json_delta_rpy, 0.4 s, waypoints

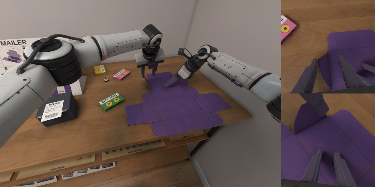R 686 -100 19, 26 47 -84, 89 -46 1, 30. L 691 18 76, 45 2 -89, 30 -95 13, 51. Base. Head 6 43. Camera 150 9 421, 73 7 -68, 10 -99 0

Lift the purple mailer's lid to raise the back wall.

{"right": {"position": {"x": -1.1, "y": 1.0, "z": -10.9}, "rotation": {"roll": -0.3, "pitch": 0.5, "yaw": 0.7}}, "left": {"position": {"x": -13.7, "y": 41.2, "z": -17.4}, "rotation": {"roll": -21.4, "pitch": -6.1, "yaw": 0.7}, "grip": 0.28}, "base": {"forward": -0.8, "left": 0.1, "turn_left": 0.0}}
